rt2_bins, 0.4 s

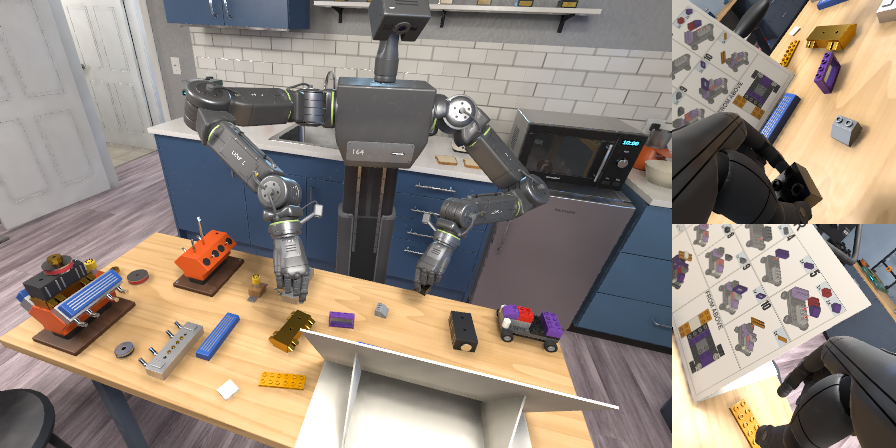R 563 -181 1042, 0 0 -100, 94 34 0, 18, tips 13 18 105, 13 60 105, 6 36 62, -9 34 55, -18 33 50. L 410 114 949, 0 0 -100, -77 64 0, 17, tips 13 -18 104, 12 -58 105, 6 -38 53, -8 -35 48, -18 -34 43. Base. Camera 1072 -106 1508, -86 -1 -51, -4 100 4

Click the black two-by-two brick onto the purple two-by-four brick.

0 128 128 128 128 128 128 199 128 128 128 128 128 128 128 128 128 128 128 128 128 128 128 144 206 136 127 127 156 251 128 128 128 128 128 128 128 128 128 128 128 128 128 128 128 128 128 128
